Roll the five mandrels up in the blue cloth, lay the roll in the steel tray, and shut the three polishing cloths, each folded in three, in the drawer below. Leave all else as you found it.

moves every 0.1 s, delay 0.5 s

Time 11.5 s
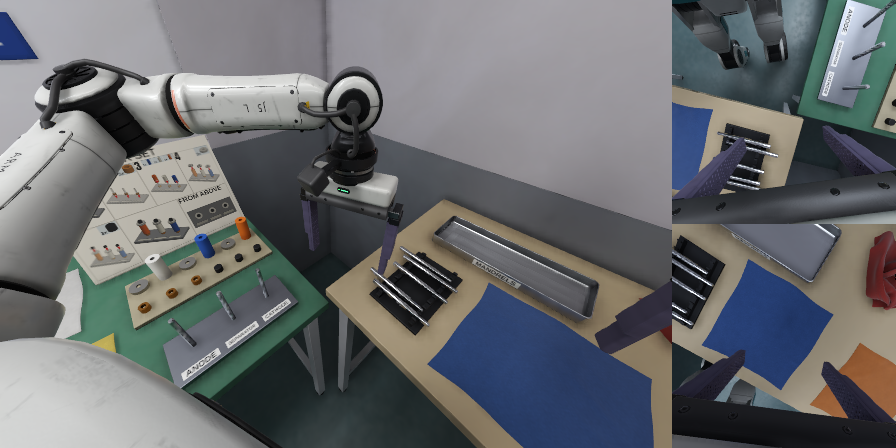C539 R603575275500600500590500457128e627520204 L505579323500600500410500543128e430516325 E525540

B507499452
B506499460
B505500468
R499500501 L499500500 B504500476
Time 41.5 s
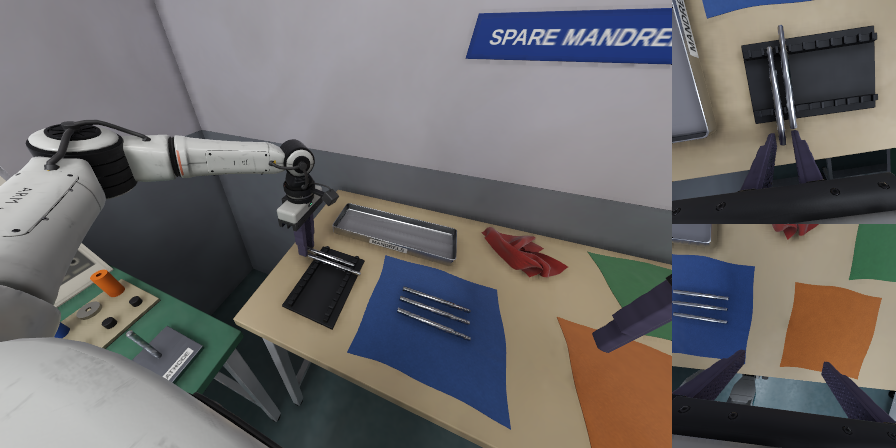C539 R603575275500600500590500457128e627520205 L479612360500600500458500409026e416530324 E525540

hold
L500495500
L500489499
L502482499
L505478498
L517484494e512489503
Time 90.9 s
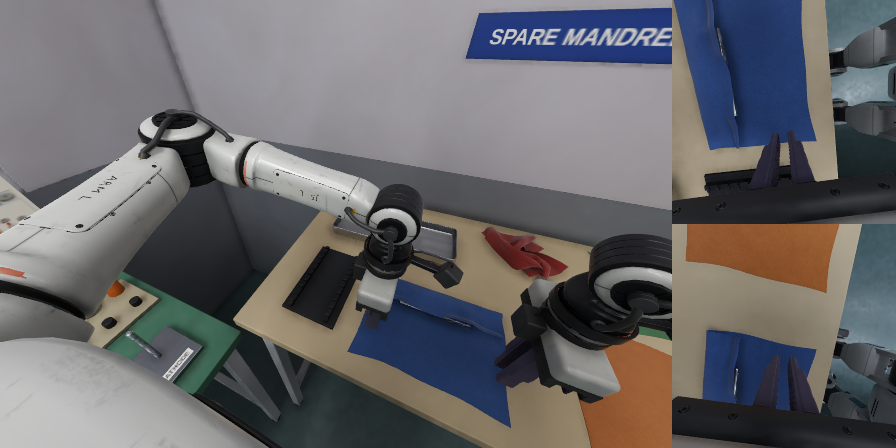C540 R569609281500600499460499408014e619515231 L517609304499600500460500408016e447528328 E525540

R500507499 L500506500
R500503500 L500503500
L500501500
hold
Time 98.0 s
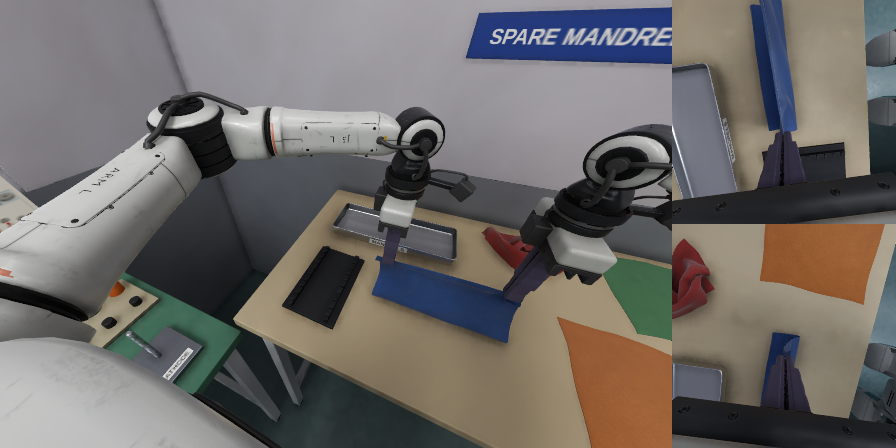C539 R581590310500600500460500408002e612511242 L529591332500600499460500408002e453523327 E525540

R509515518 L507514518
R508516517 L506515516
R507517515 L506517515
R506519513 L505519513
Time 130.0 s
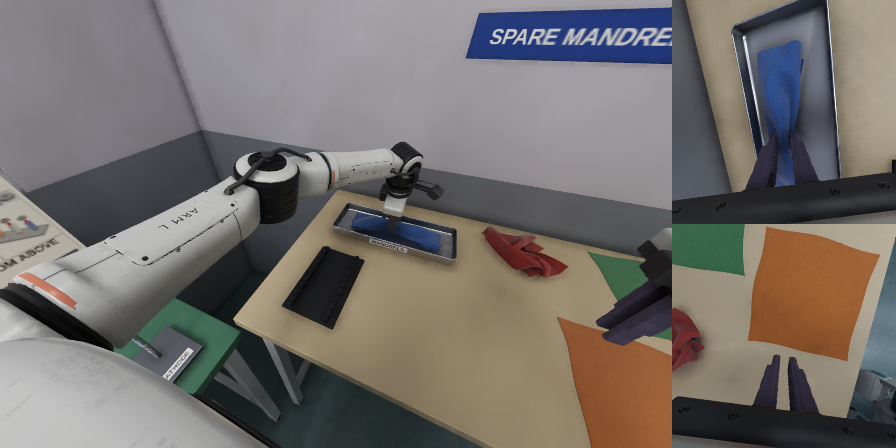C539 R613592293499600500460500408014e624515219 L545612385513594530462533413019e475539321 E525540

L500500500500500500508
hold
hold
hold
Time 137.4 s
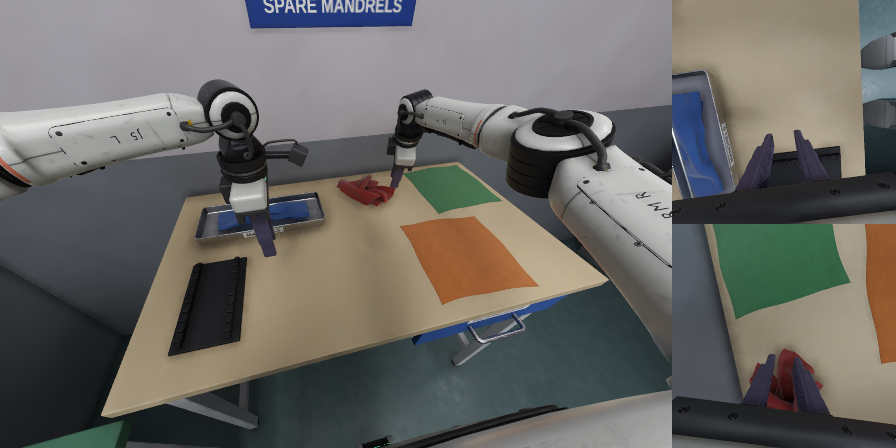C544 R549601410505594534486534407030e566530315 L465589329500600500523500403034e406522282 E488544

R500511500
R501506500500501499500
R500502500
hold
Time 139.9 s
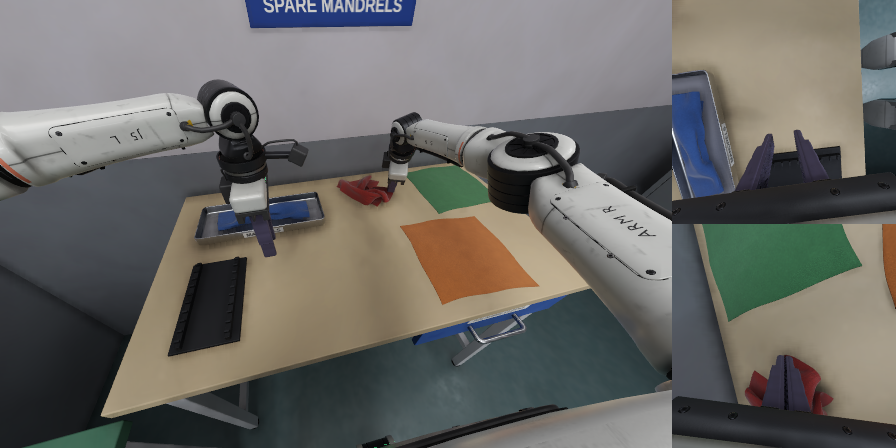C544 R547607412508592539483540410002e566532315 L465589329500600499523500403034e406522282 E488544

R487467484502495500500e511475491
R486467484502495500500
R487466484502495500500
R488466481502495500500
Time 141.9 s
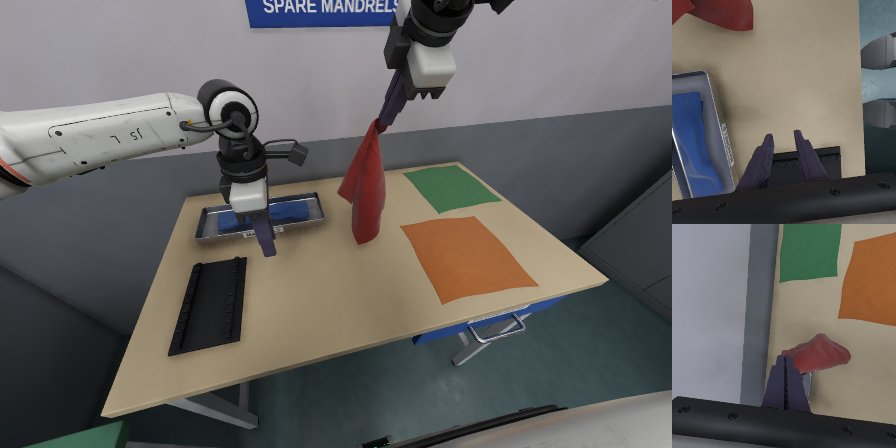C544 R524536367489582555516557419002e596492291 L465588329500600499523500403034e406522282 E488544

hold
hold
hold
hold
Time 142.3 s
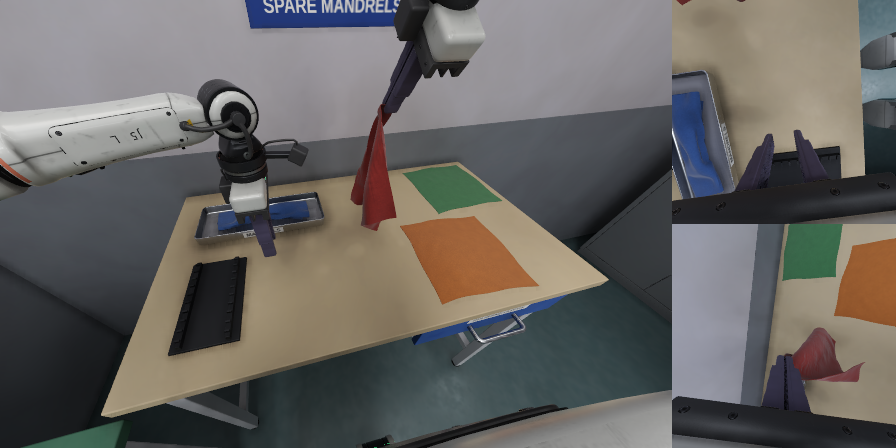C543 R524530361487582556519557420002e598490289 L465588329500600500523500403034e406522282 E488544

hold
hold
hold
hold
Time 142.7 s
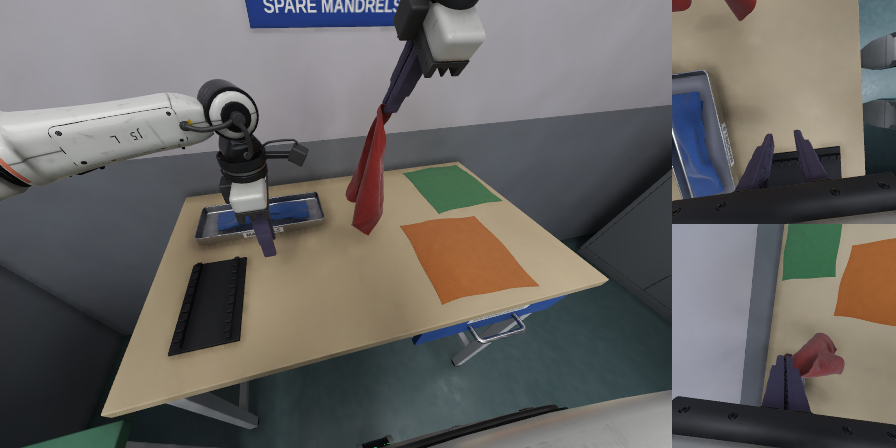C544 R524530361487582556519557420002e598490289 L465588329500600500523500403034e406522282 E488544

hold
hold
hold
hold
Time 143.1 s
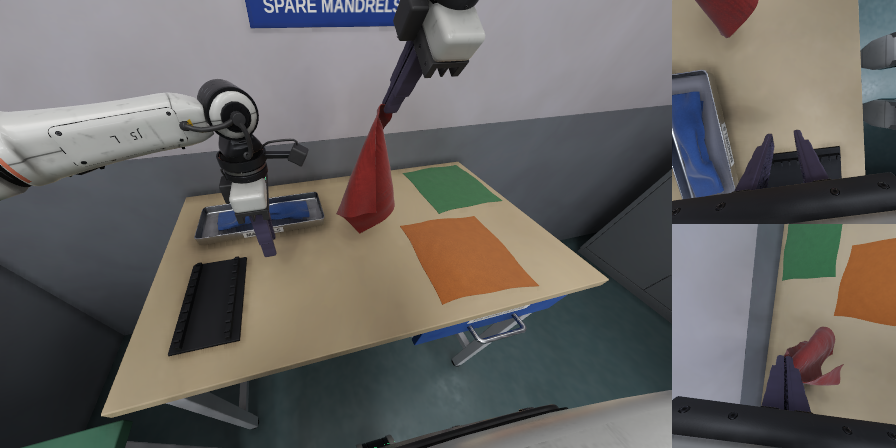C544 R524530361487582556519557420002e598490289 L465588329500600500523500403034e406522282 E488544

hold
hold
hold
hold
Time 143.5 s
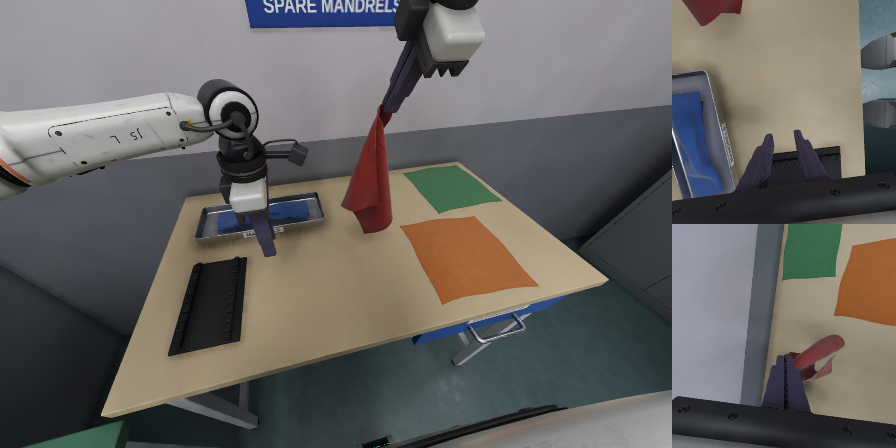C544 R524530361487582556519557420002e598490289 L465588329500600500523500403034e406522282 E488544

hold
hold
hold
hold
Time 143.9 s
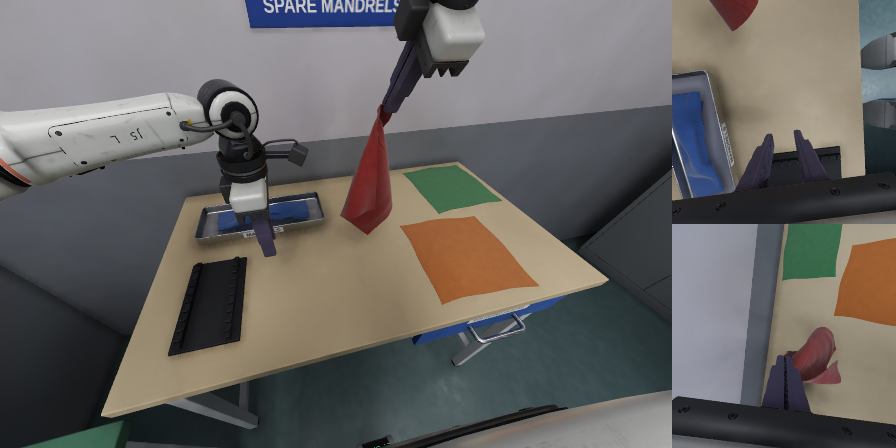C544 R524530361487582556519557420002e598490289 L465588329500600500523500403034e406522282 E488544

hold
hold
hold
hold
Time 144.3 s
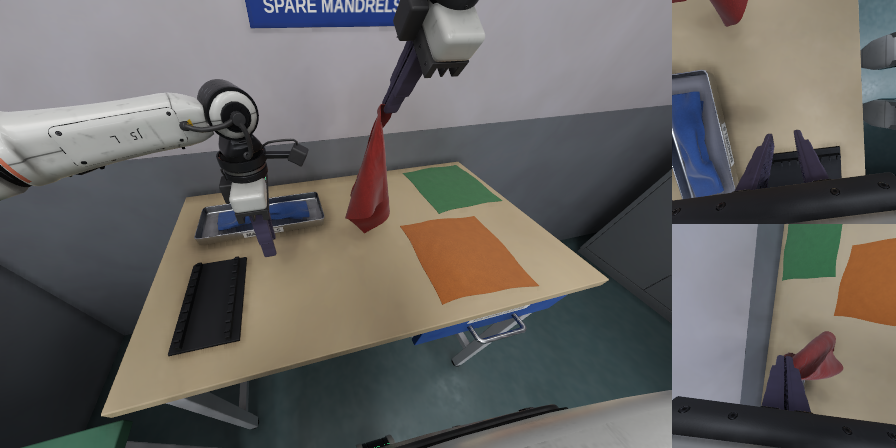C544 R524530361487582556519557420002e598490289 L465588329500600500523500403034e406522282 E488544

hold
hold
hold
hold
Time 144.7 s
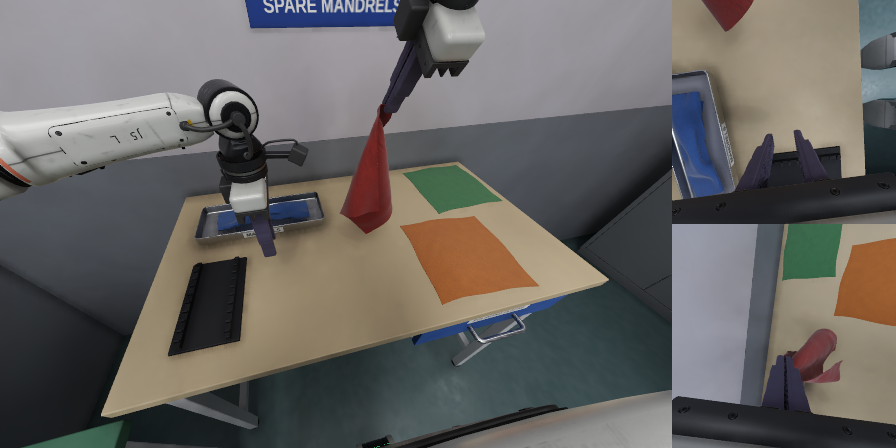C544 R524530361487582556519557420002e598490289 L465588329500600500523500403034e406522282 E488544

hold
hold
hold
hold
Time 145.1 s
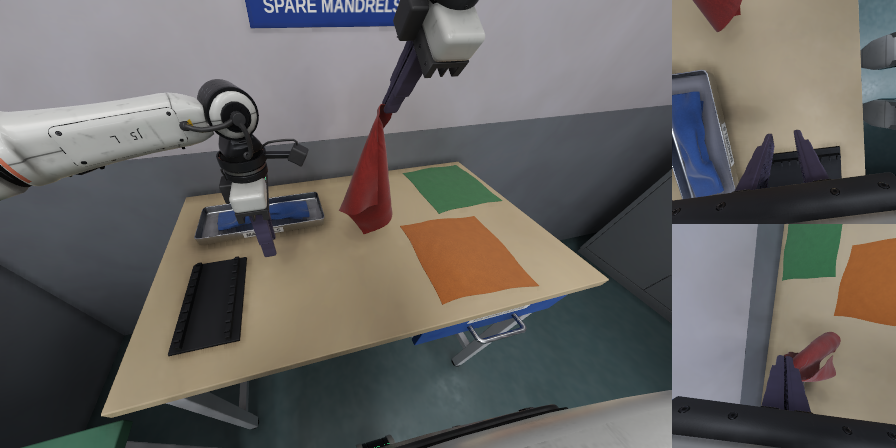C544 R524530361487582556519557420002e598490289 L465588329500600500523500403034e406522282 E488544

hold
hold
hold
hold
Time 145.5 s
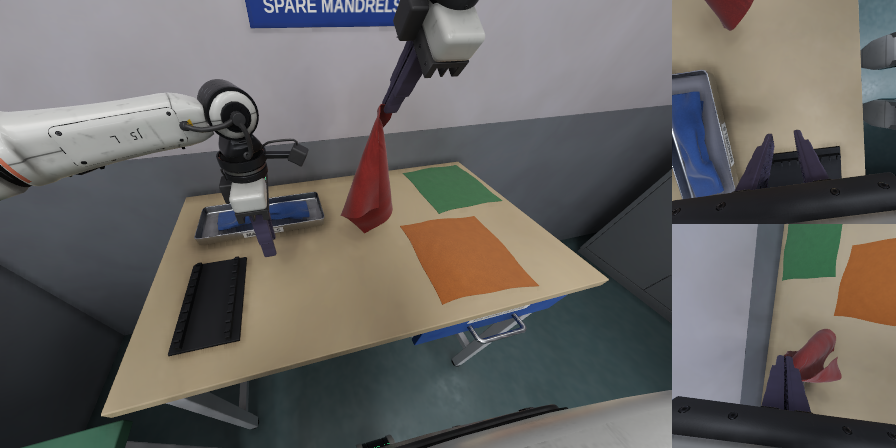C544 R524530361487582556519557420002e598490289 L465588329500600500523500403034e406522282 E488544

hold
hold
hold
hold
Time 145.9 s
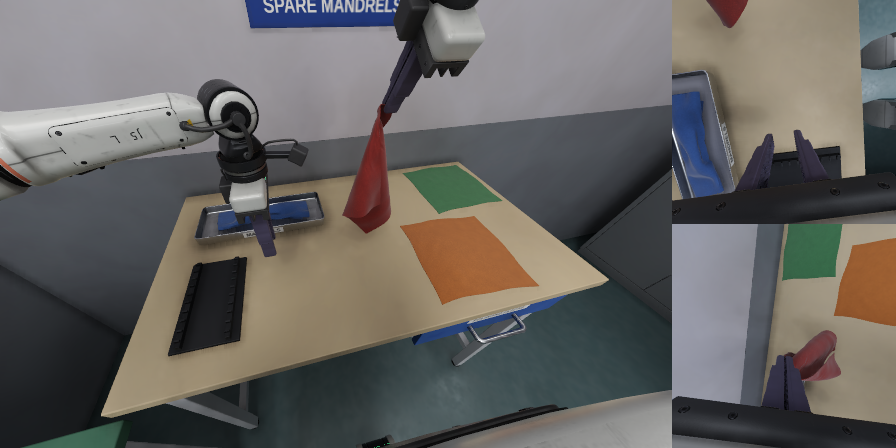C544 R524530361487582556519557420002e598490289 L465588329500600500523500403034e406522282 E488544

hold
hold
hold
hold
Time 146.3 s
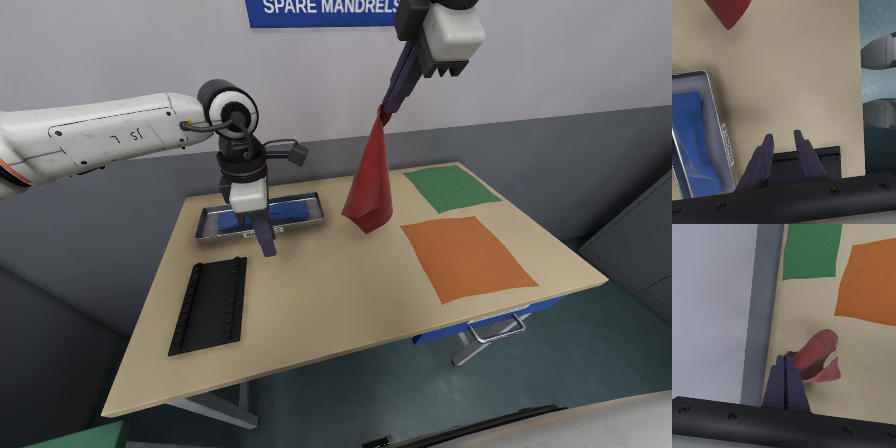C544 R524530361487582556519557420002e598490289 L465588329500600500523500403034e406522282 E488544

hold
hold
hold
hold
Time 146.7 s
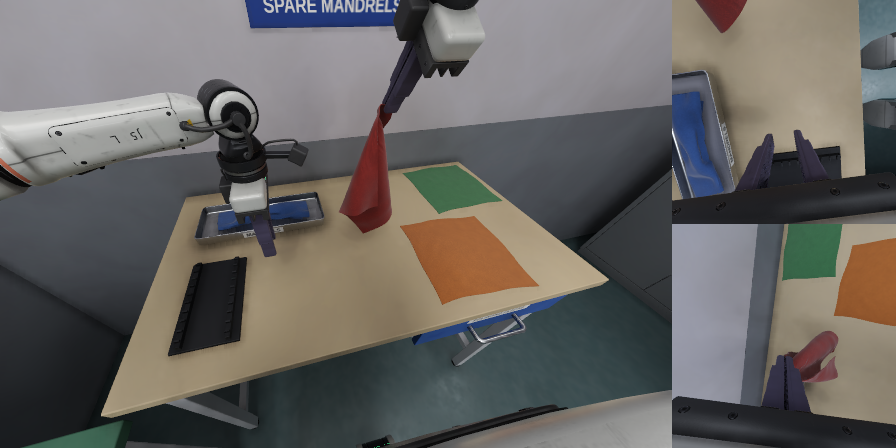C544 R524530361487582556519557420002e598490289 L465588329500600500523500403034e406522282 E488544

hold
hold
hold
hold
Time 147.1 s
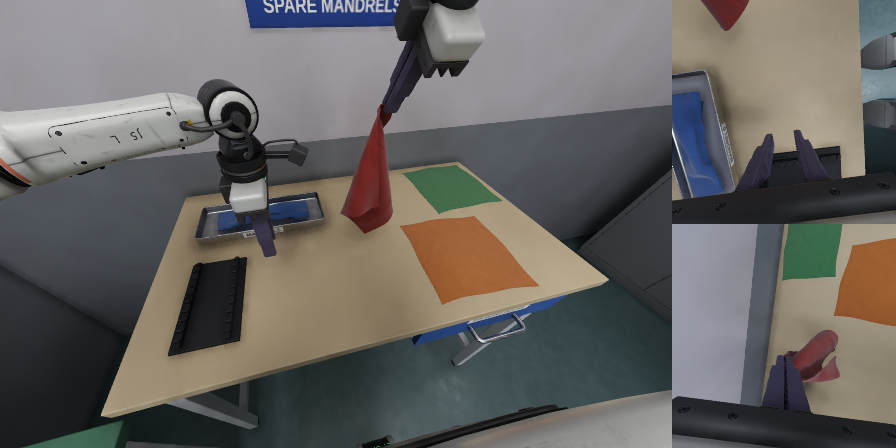C544 R524530361487582556519557420002e598490289 L465588329500600500523500403034e406522282 E488544

hold
hold
hold
hold
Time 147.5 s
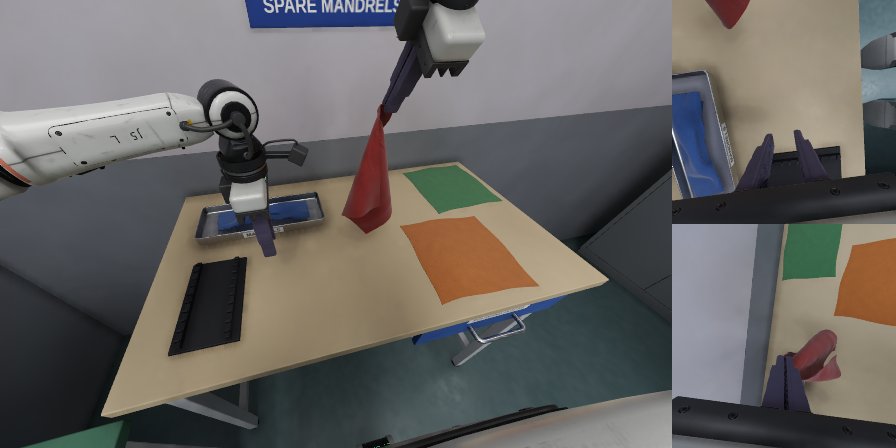C544 R524530361487582556519557420002e598490289 L465588329500600500523500403034e406522282 E488544

hold
hold
hold
hold
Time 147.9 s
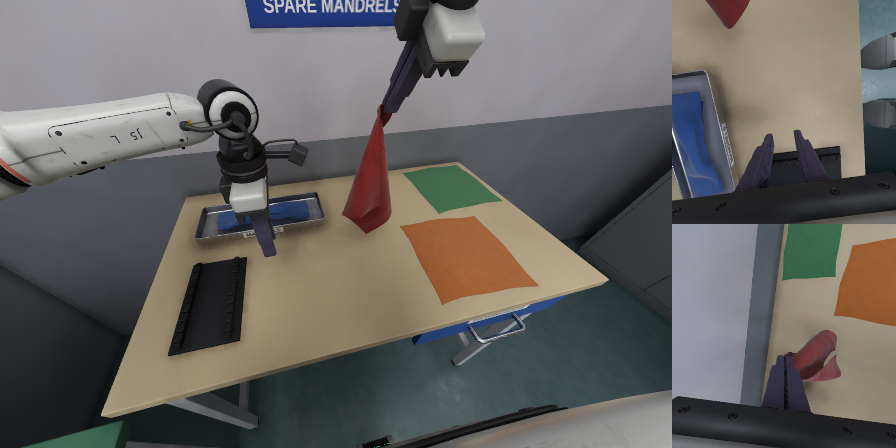C544 R524530361487582556519557420002e598490289 L465588329500600500523500403034e406522282 E488544

hold
hold
hold
hold
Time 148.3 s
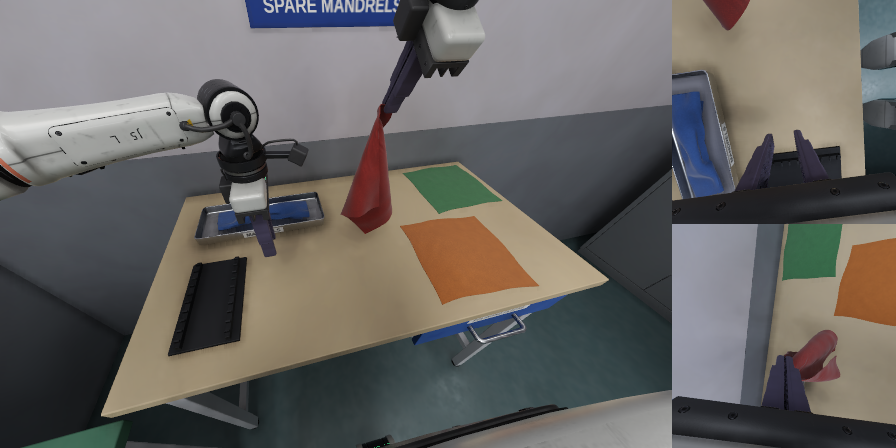C544 R524530361487582556519557420002e598490289 L465588329500600500523500403034e406522282 E488544

L504500507503499493506
L509500514505498486500
L509500517506497483500
L510499517506497483500
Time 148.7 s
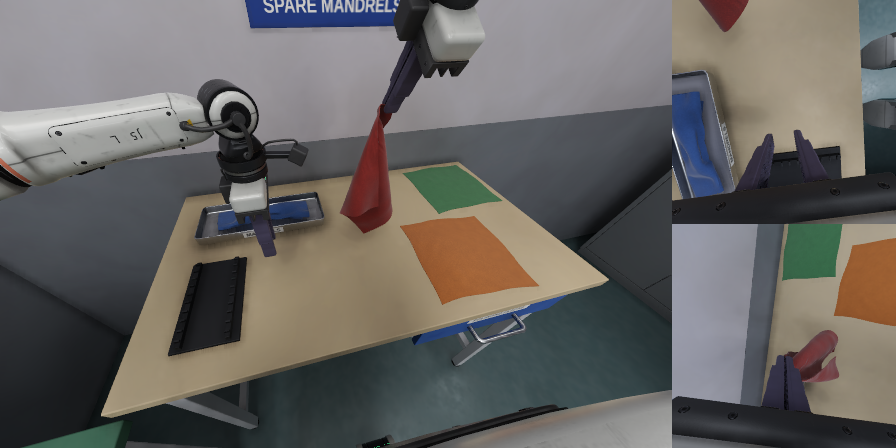C544 R524530361487582556519557420002e598490289 L465588329500600500523500403034e406522282 E488544

L510499517506497483500
L510499517506498483500
L509498517506498483500
L509498517506497483500
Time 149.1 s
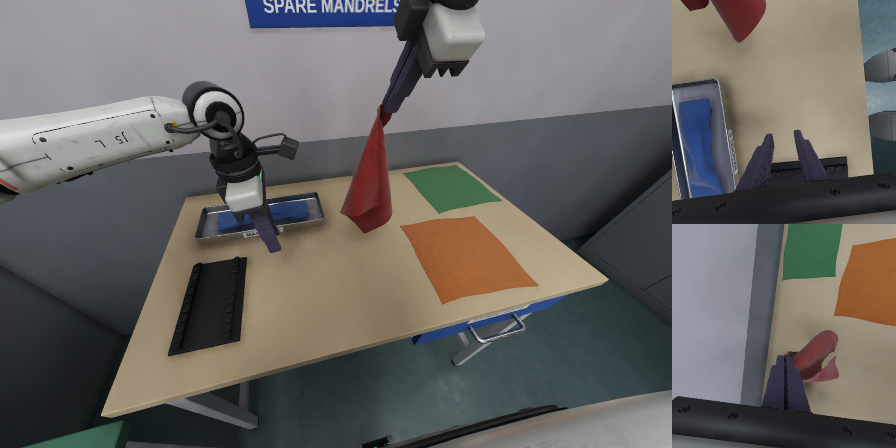C544 R524530361487582556519557420002e598490289 L468588334517598506526501403038e401526280 E488544

L509498517506497483500e489516491
L509497517506497483500
L509497517506497483500
L508497517506497483500
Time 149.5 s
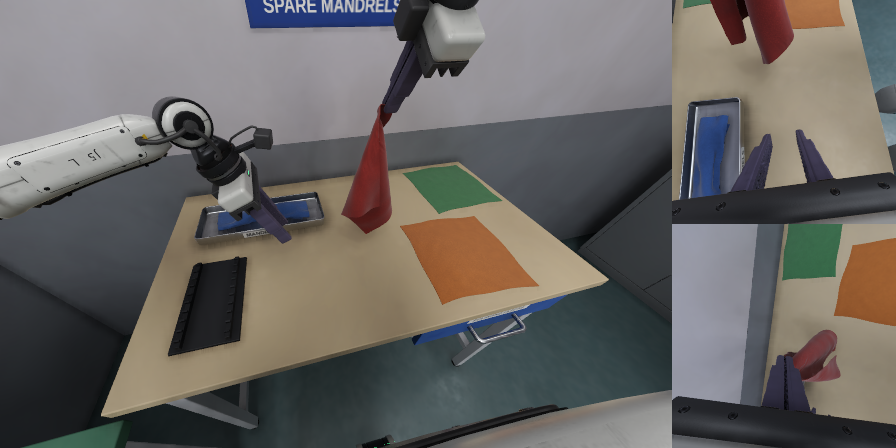C544 R524530361487582556519557420002e598490289 L472588342541590515530502405040e394534276 E488544

L508497516506498483500
L508496516506498484500
L508496517506497484500
L508496515505497484500
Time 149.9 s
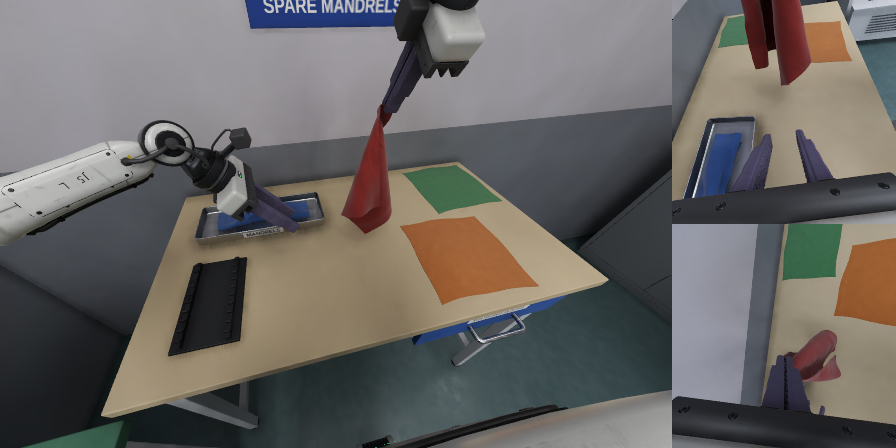C544 R524530361487582556519557420002e598490289 L477587350564573525535502406040e390542272 E488544

L504498509503498490500
hold
hold
hold
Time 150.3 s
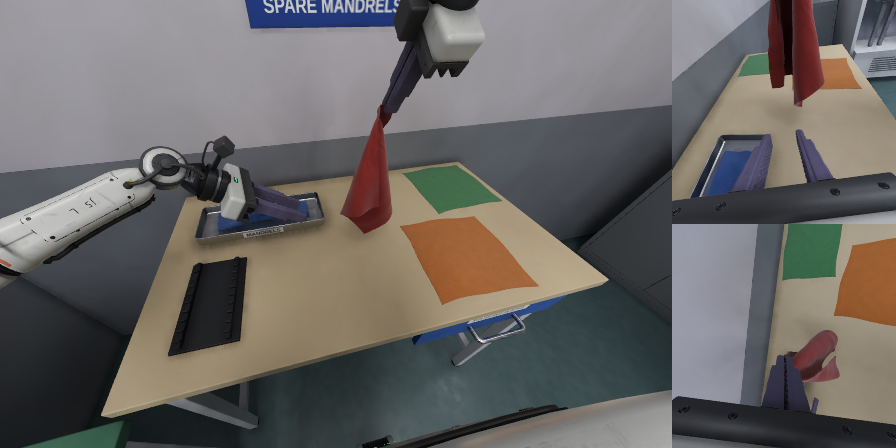C544 R524530361487582556519557420002e598490289 L480585356577555533538501408040e390553270 E488544

hold
R500500499500493500500
R500500499500487500500
R501500499500485500500
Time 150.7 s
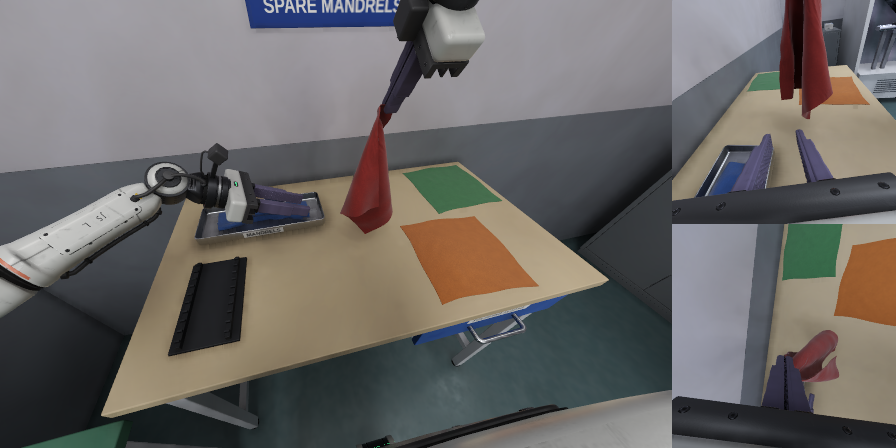C544 R524530361487582556519557420002e598490289 L481584359581547535540500408040e391557269 E488544

R500500499500485500500
R499500499500486501500e510508497
R500500499500486500500
R500500498500485500500
R500500498500485500500
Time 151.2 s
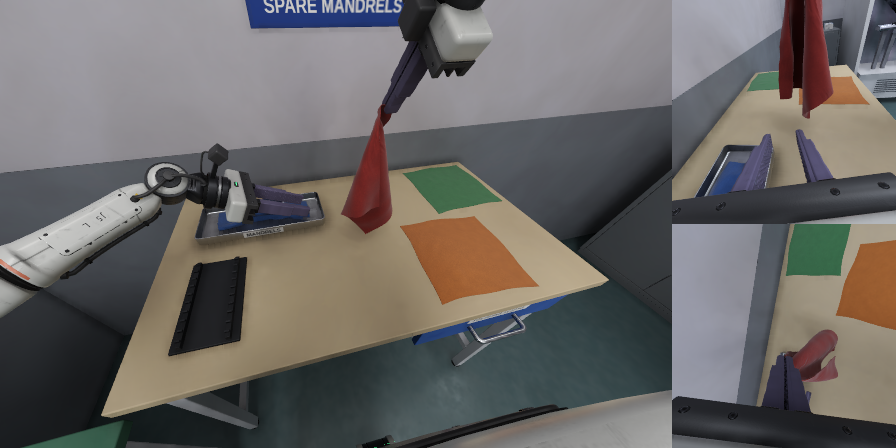C544 R524530361480582554529557423002e601493288 L481585359581547535540500408040e391557269 E488544

R500500498500485500500
R500500498500485500500
R500500498500486500500
R501500498500486500500
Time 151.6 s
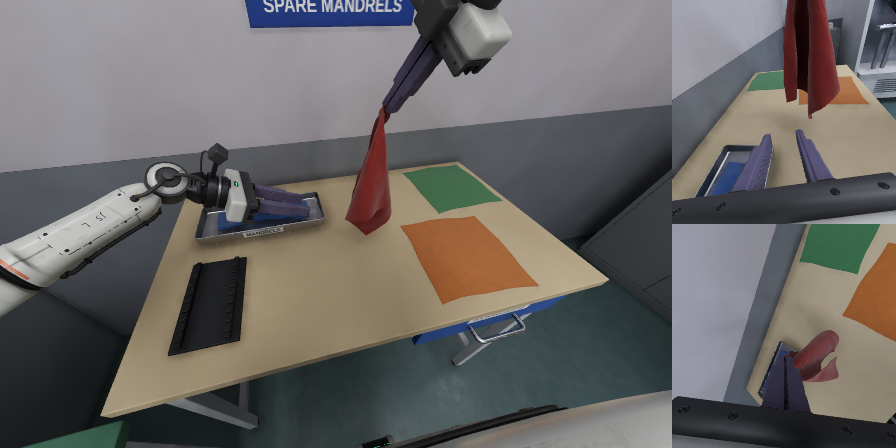C544 R524529360468582548545557431002e605497288 L481584359581547535540500408040e391557269 E488544

R501500498500485500500
R501501498500485500500
R501500498500485500500
R501500497500485500500
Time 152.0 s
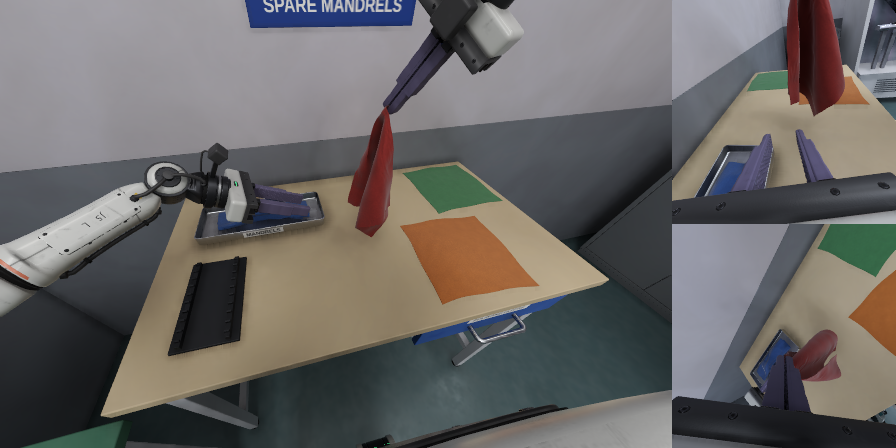C544 R524529359457582538560557445002e607501289 L481584359581547535540500408040e391557269 E488544

R500500497500485500500
R501500498500487500500e496500504
R501500499501492500500
R500500499
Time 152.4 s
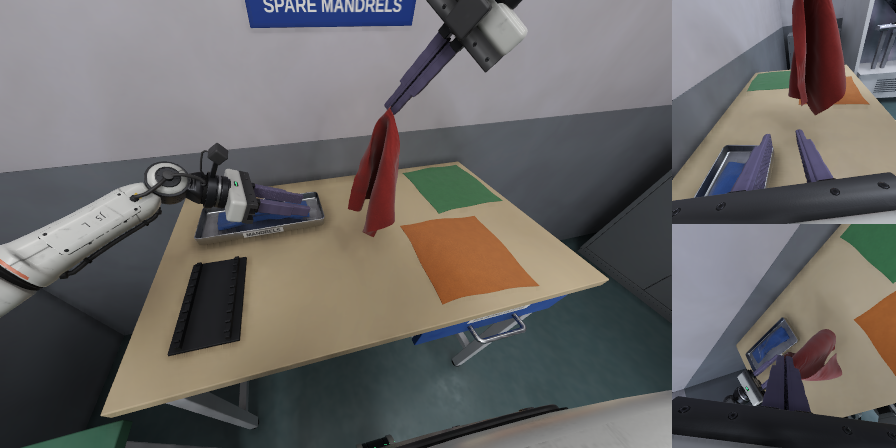C544 R524530358449582528571558460002e607504291 L481584359581547535540500408040e391557269 E488544

L500500500
hold
hold
hold
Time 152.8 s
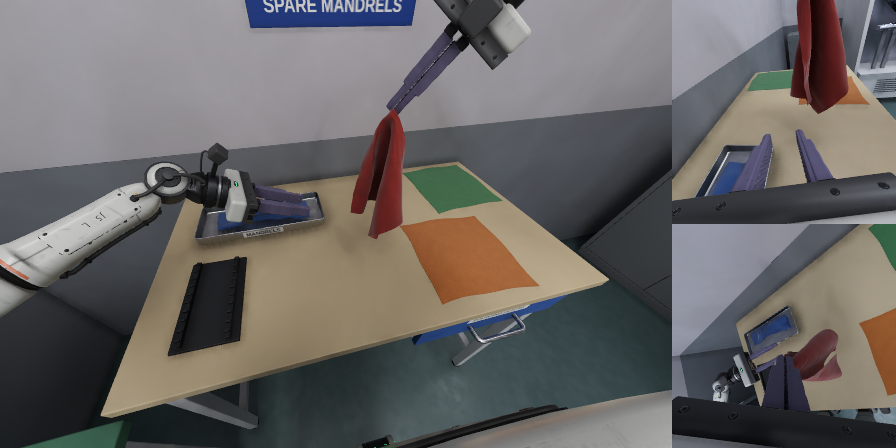C544 R525530358445582519577558473002e606505292 L481585359581547535540500408040e391557269 E488544

hold
hold
hold
hold
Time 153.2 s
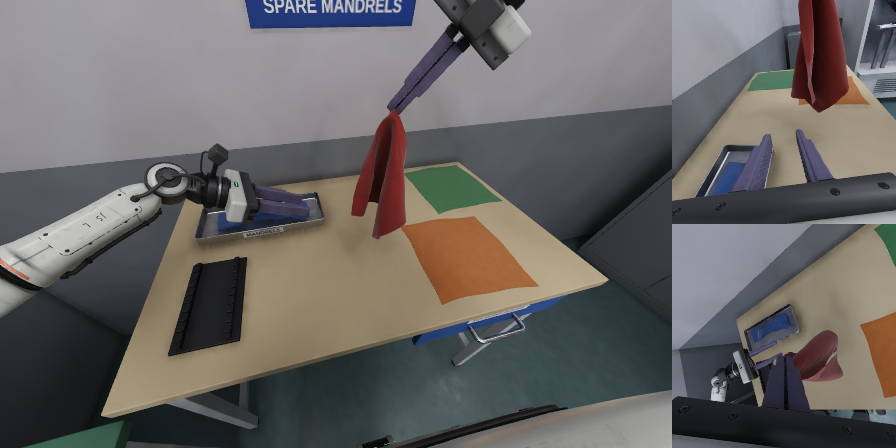C544 R525530357445582519577558474002e606505292 L481585359581547535540500408040e391557269 E488544

hold
hold
hold
hold
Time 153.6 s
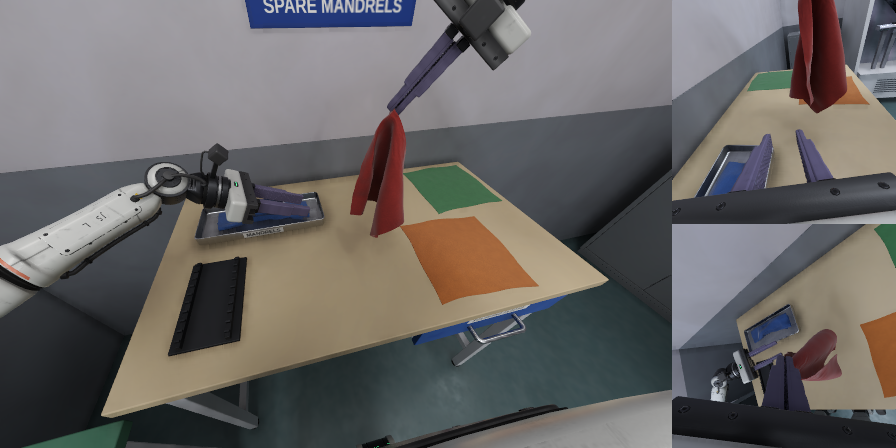C544 R525530357445582519577558474002e606505292 L481585359581547535540500408040e391557269 E488544

hold
hold
hold
hold
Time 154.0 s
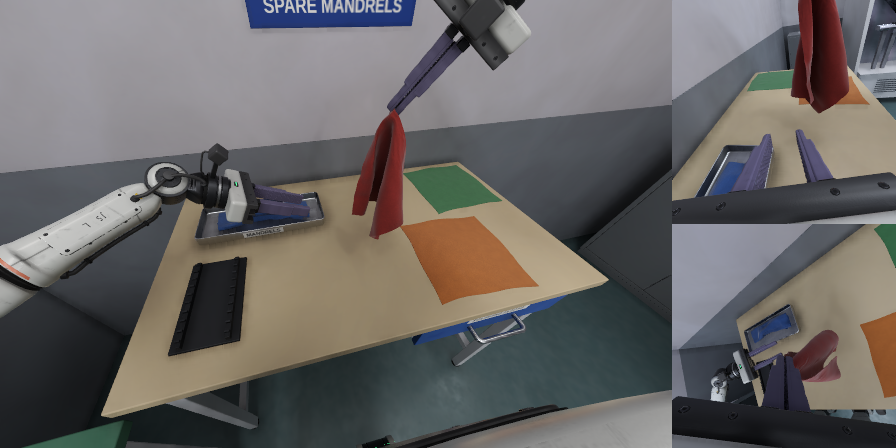C544 R525530357445582519577558474002e606505292 L481585359581547535540500408040e391557269 E488544

hold
hold
hold
hold
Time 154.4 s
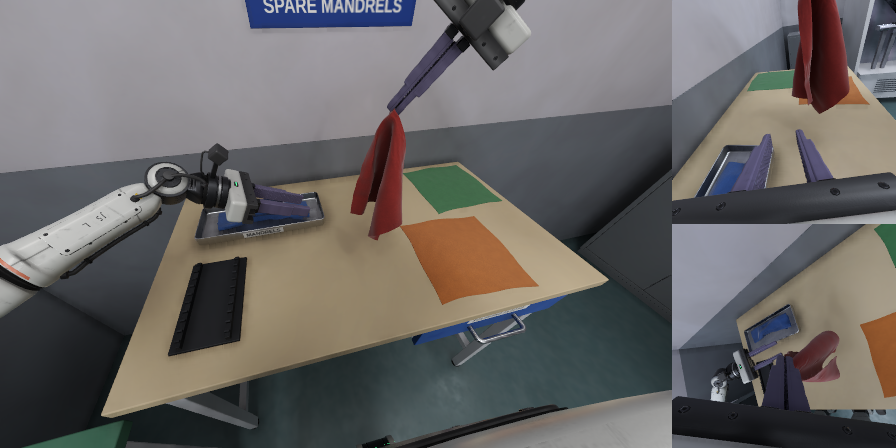C544 R525530357445582519577558474002e606505292 L481585359581547535540500408040e391557269 E488544

hold
hold
hold
hold
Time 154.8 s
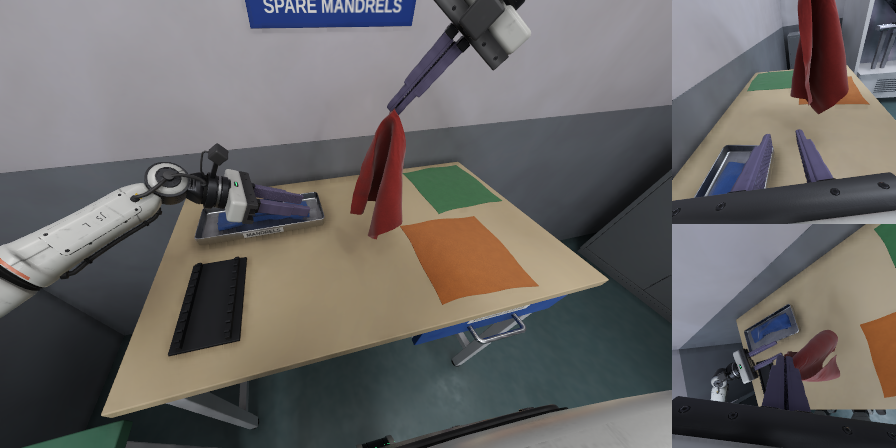C544 R525530357445582519577558474002e606505292 L481585359581547535540500408040e391557269 E488544

L511500497500505500494
L522500494500510500500
L526500493500512500500
L525500493501512500500
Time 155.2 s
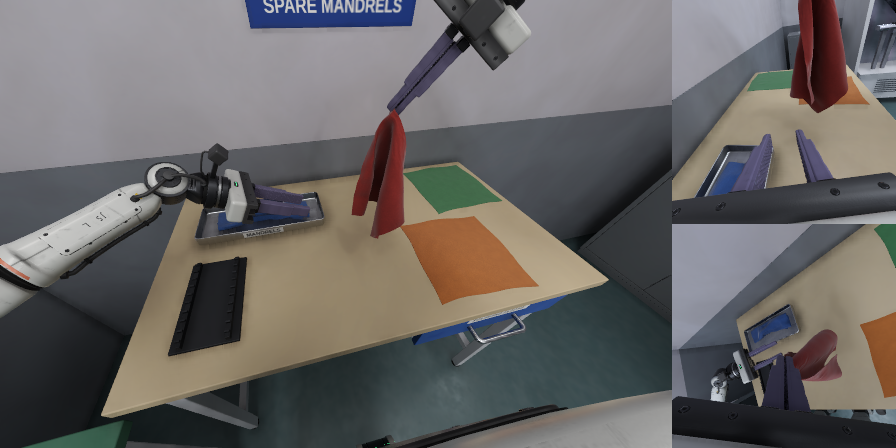C544 R525530357445582519577558474002e606505292 L481585359581547535540500408040e391557269 E488544

L525500493501511500500
L525500493500510500500
L523501496500508500500
L520502499500505500500
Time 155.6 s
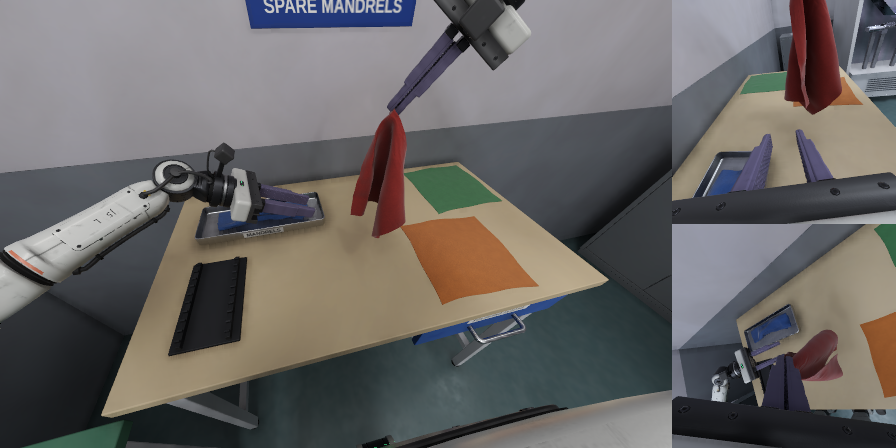C544 R525530357445582519577558474002e606505292 L487585357584547527531500405040e396558273 E488544

L519503501500503500500
L520503501500503500500
L519502501
L518502502
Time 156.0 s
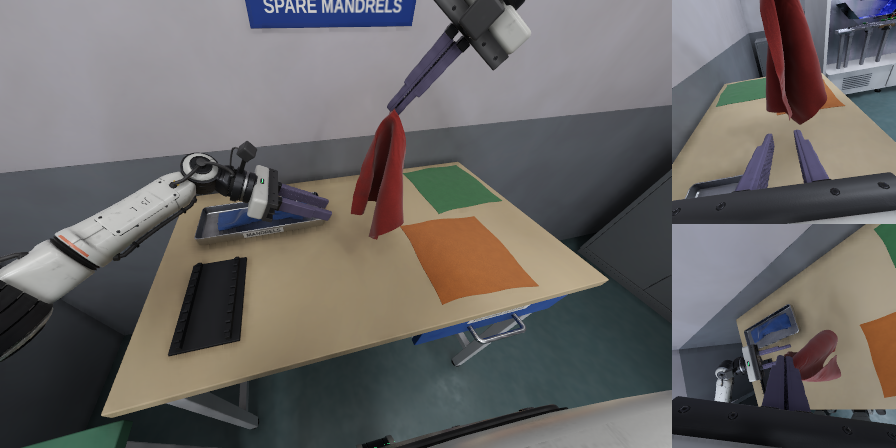C544 R525530357445582519577558474002e606505292 L499585354588547512513501401034e406558279 E488544

L518503502
L517503502
L510502501
hold
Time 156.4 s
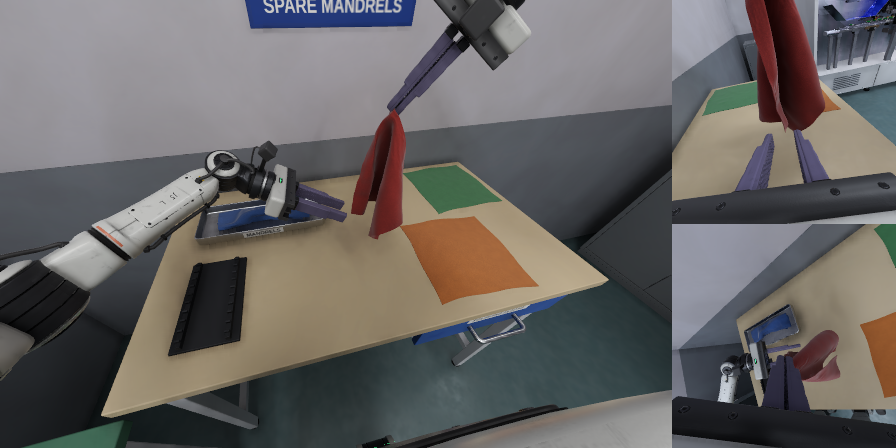C544 R525530357445582519577558474002e606505292 L507586354588547508509500400034e413558282 E488544

hold
hold
hold
hold
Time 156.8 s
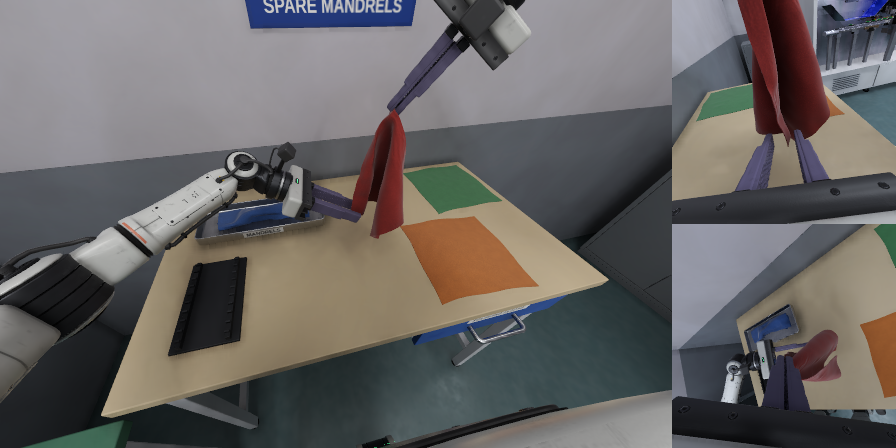C544 R525530357445582519577558474002e606505292 L514587355588547508509500400034e418558284 E488544

hold
L500500500500500500466
hold
hold
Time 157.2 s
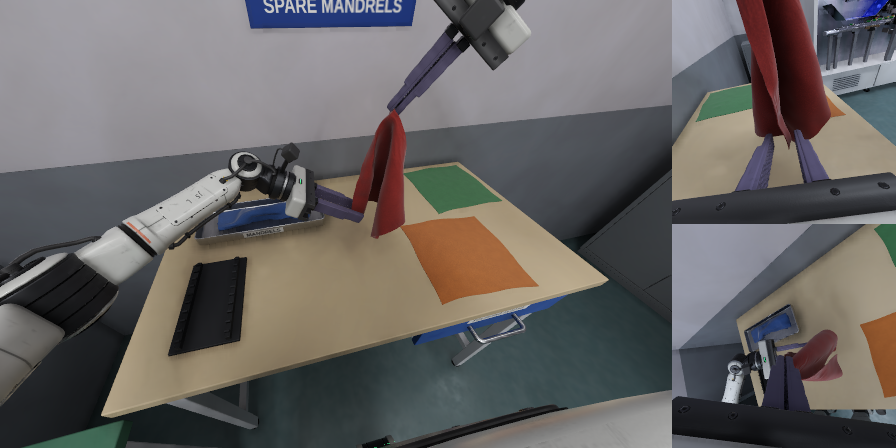C544 R525530357445582519577558474002e606505292 L514587355588547508509500400034e417558284 E488544

hold
hold
hold
hold
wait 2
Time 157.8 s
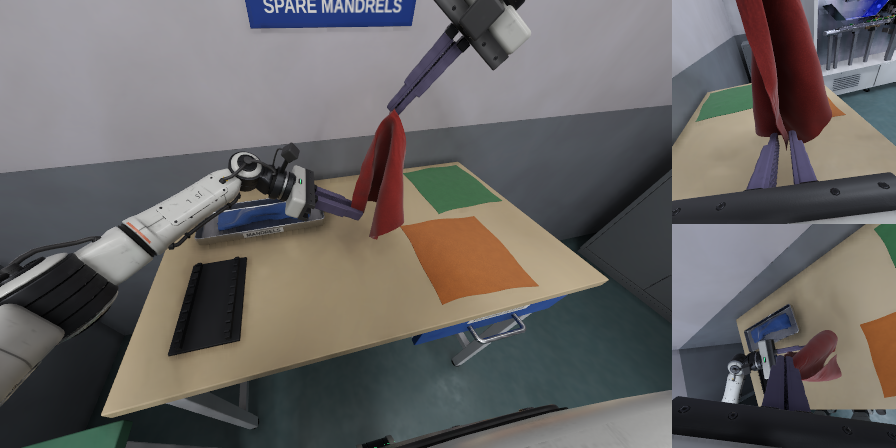C544 R525530357445582519577558474002e606505292 L514587355588547508509500400002e417558284 E488544

hold
hold
R502500497500499500500 L495498496499500502500
R504500494500498499500 L490495492499499504500
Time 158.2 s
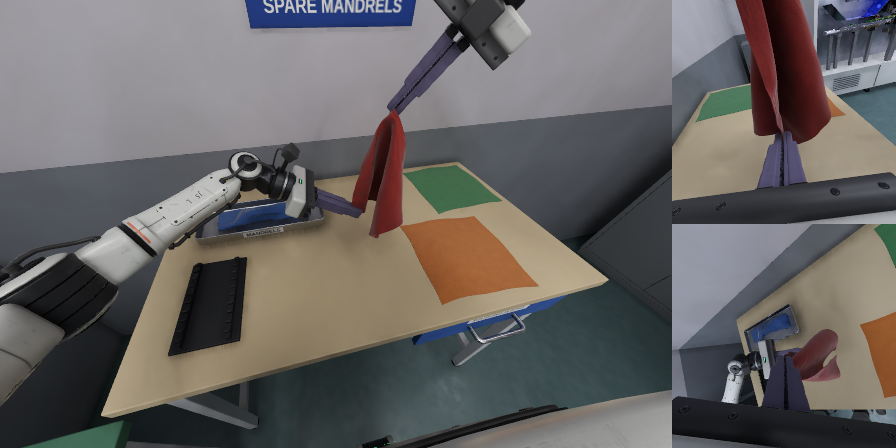C544 R525530357445582519577558474002e606505292 L514587355588547508509500400002e417558284 E488544

R505500492500498500500 L487492489499499505500
R506500492500497500500 L486490486499499506500
R507501491500497501500 L485489484499499507500
R508502489500497501500 L483488483499499508500
R509502488500496501500 L483486482498499508500
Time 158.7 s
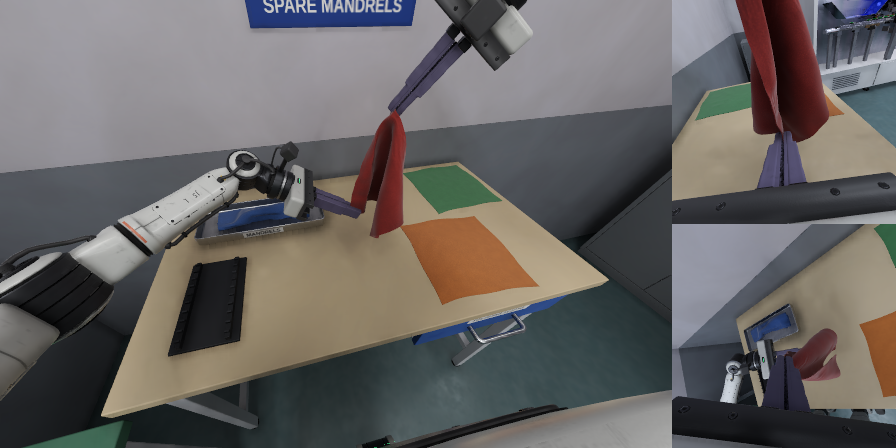C544 R526530356445582518578557475002e607505292 L512586352586550509510500401002e414557283 E488544

R509503487500496501500 L483484481498499509500
R509504487500496501500 L483483481499499509500
R509504486500496501500 L483483480499498510500e484471493
R510505486500496501500e511506490 L484481479498498510500
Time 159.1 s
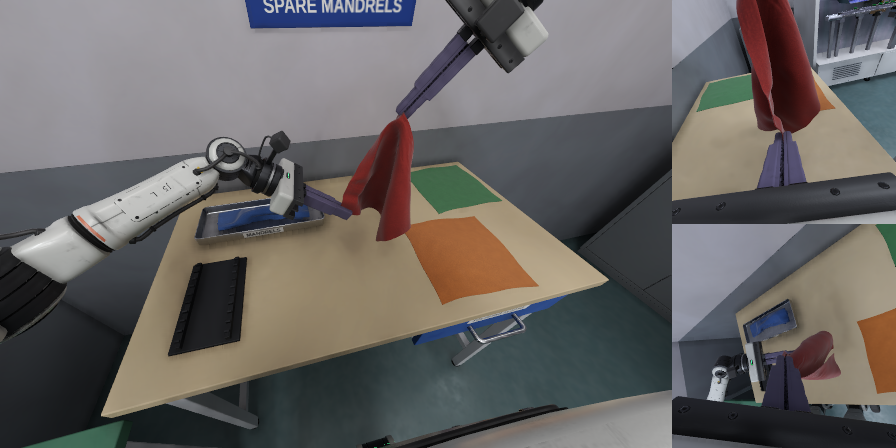C544 R529530351443581516578559479002e611507289 L504580345580560510512500401002e405550281 E488544

R510505486500495501500 L485479479497498510500
R510506485500495501500 L487478480498499510500
R510508486500496501500 L489479481498499510500
R510508486500496501500 L492477482497498510500
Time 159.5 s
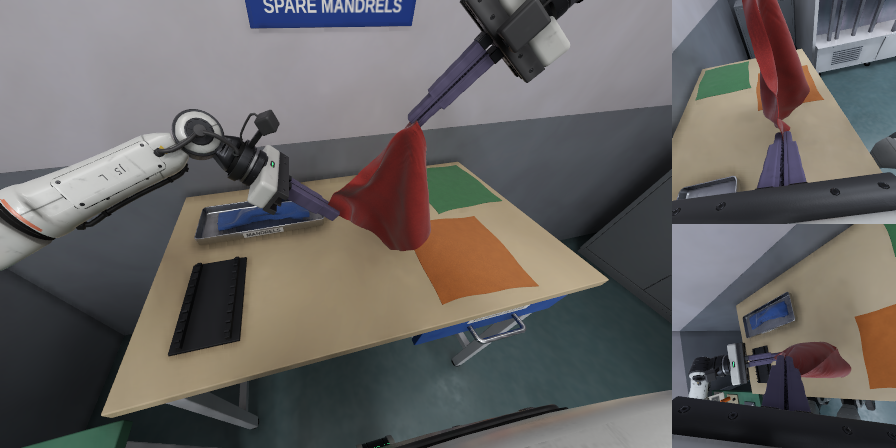C543 R533531346441580513578560483002e615511286 L498573338571569511515501401002e397538278 E488544

R510508486500495501500 L494477482497498510500
R510508487500496501500 L496477483498498509500
R509509488500496501500 L498478485498498509500
R509509488500496501500 L500479486498499509500
